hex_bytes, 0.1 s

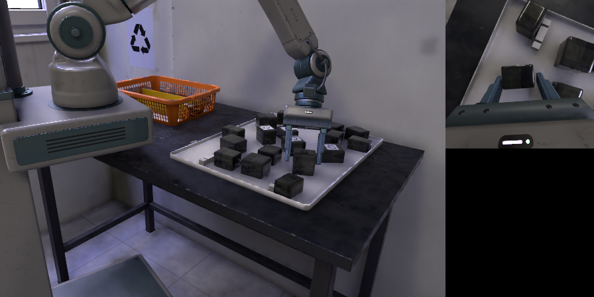R 201 341 779, -9 89 -44, -98 -2 18, 62. Base. Camera 379, 1 38 92, 100 -3 0

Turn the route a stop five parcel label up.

8008017EF8018D080570B800800803
